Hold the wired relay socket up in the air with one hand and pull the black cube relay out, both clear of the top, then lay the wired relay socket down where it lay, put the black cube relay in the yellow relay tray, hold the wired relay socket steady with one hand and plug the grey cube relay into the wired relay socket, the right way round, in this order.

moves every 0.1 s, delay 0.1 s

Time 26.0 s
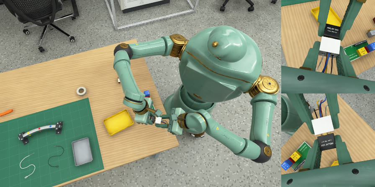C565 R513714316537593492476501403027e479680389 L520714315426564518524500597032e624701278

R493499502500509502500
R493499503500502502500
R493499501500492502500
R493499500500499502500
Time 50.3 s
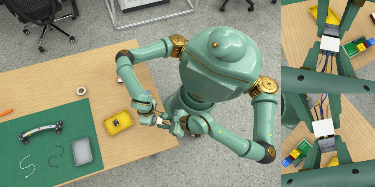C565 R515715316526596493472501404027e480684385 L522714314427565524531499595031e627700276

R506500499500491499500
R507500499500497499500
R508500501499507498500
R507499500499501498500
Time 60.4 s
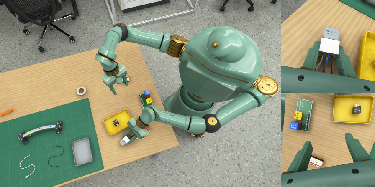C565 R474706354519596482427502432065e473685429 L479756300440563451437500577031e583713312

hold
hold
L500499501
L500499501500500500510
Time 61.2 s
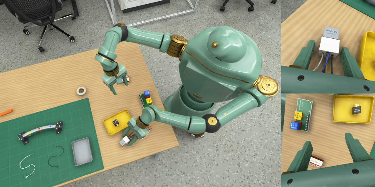C565 R474706354519596482427502432065e473685429 L480755301440563451437500577051e583712311

L515465511
L517457513
L514461511
L510472508
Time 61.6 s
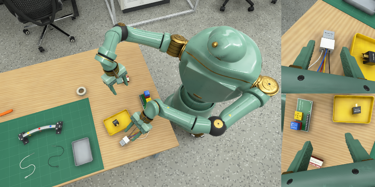C565 R475706354519596482427502432065e473685429 L485742305440563451437500578051e586705306

L505486504
L502495501
hold
hold
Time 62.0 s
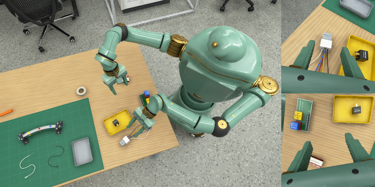C565 R474706354519596482427502432065e473685429 L487735307440563451437500578051e587702304

hold
hold
hold
hold
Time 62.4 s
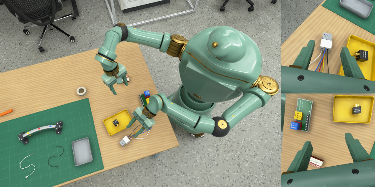C565 R474706354519596482427502432065e473685429 L488735307440563451437500578051e587702304

hold
hold
hold
hold
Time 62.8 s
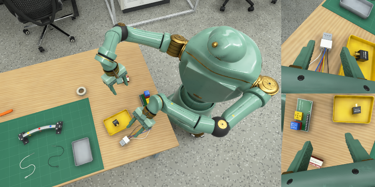C565 R474706354519596482427502432065e473685429 L488735307440563451437500578051e587702304

done
